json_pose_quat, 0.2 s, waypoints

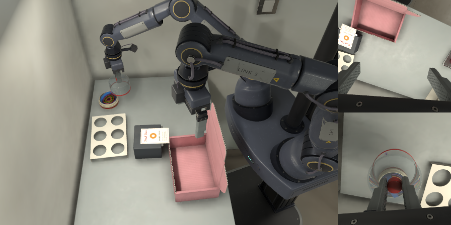R 528 -498 147, -1 0 -100, 0 100 0, 22. L 437 63 475, 0 0 -100, 0 100 0, 110. Base. Camera 657 521 1085, -22 -61 -76, -94 35 -1
{"right": {"position": [0.528, -0.498, 0.147], "rotation": [0.003, 0.002, -1.000, -0.002], "gripper": 0.022}, "left": {"position": [0.437, 0.063, 0.475], "rotation": [0.000, 0.000, -1.000, -0.001], "gripper": 0.110}, "base": [0.000, 0.000, 0.000]}

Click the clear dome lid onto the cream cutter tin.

{"right": {"position": [0.573, -0.504, 0.144], "rotation": [0.001, 0.003, -1.000, 0.000], "gripper": 0.000}, "left": {"position": [0.437, 0.064, 0.475], "rotation": [0.000, 0.000, -1.000, 0.000]}}
